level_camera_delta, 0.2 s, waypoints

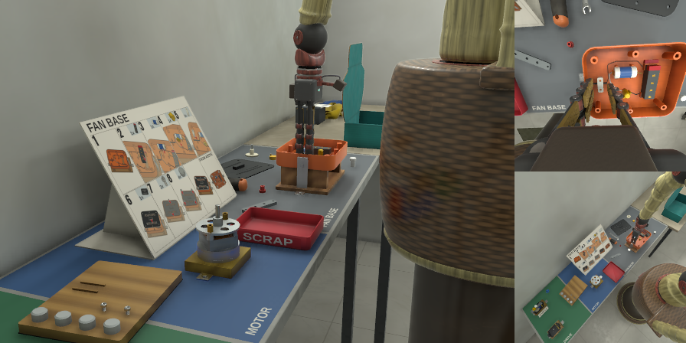R 129 305 1315, 0 100 0, 36 0 93, 30. Base. Camera 414, 0 27 96, 100 0 0

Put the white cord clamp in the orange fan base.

R500501500500500500501 B500500500
